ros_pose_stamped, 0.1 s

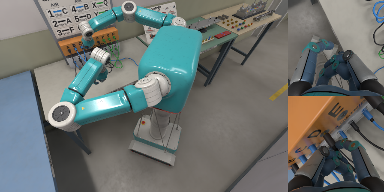R 651 -125 1002, 42 -32 -85, -68 50 -53, 0, tips 0 18 95, 7 0 122, 0 -16 67, -9 0 121. L 375 170 1016, 35 -11 -93, 89 -27 36, 0, tips 0 -18 95, 15 0 123, 0 16 67, -15 0 123. Base. Camera -59 622 1597, 20 -59 -78, -94 -34 1
right_pose: {position: {x: 0.6507, y: -0.1252, z: 1.0018}, orientation: {x: -0.433, y: 0.859, z: -0.246, w: 0.124}}
right_gripper: {position: 0.0000}
right_thumb: {thumb_x: 0.0000, thumb_y: 0.0181, thumb_z: 0.0953}
right_index: {index_x: 0.0070, index_y: 0.0000, index_z: 0.1216}
right_middle: {middle_x: 0.0000, middle_y: -0.0161, middle_z: 0.0667}
right_ring: {ring_x: -0.0092, ring_y: 0.0000, ring_z: 0.1211}
left_pose: {position: {x: 0.3745, y: 0.1701, z: 1.0164}, orientation: {x: 0.788, y: 0.587, z: 0.110, w: 0.150}}
left_gripper: {position: 0.0000}
left_thumb: {thumb_x: 0.0000, thumb_y: -0.0179, thumb_z: 0.0952}
left_index: {index_x: 0.0149, index_y: 0.0000, index_z: 0.1230}
left_middle: {middle_x: 0.0000, middle_y: 0.0160, middle_z: 0.0668}
left_ring: {ring_x: -0.0149, ring_y: 0.0000, ring_z: 0.1234}
base: {forward: 0.0000, left: 0.0000, turn_left: 0.000}

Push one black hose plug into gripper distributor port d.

right_pose: {position: {x: 0.6598, y: -0.1343, z: 1.0024}, orientation: {x: -0.429, y: 0.859, z: -0.250, w: 0.125}}
right_thumb: {thumb_x: 0.0000, thumb_y: 0.0234, thumb_z: 0.0845}
right_index: {index_x: -0.0055, index_y: 0.0000, index_z: 0.1144}
right_middle: {middle_x: 0.0000, middle_y: -0.0160, middle_z: 0.0754}
right_ring: {ring_x: 0.0038, ring_y: 0.0000, ring_z: 0.1135}
left_pose: {position: {x: 0.3756, y: 0.1694, z: 1.0161}, orientation: {x: 0.788, y: 0.587, z: 0.110, w: 0.149}}
left_thumb: {thumb_x: 0.0000, thumb_y: -0.0238, thumb_z: 0.0848}
left_index: {index_x: 0.0151, index_y: 0.0000, index_z: 0.1231}
left_middle: {middle_x: 0.0000, middle_y: 0.0166, middle_z: 0.0759}
left_ring: {ring_x: -0.0148, ring_y: 0.0000, ring_z: 0.1234}
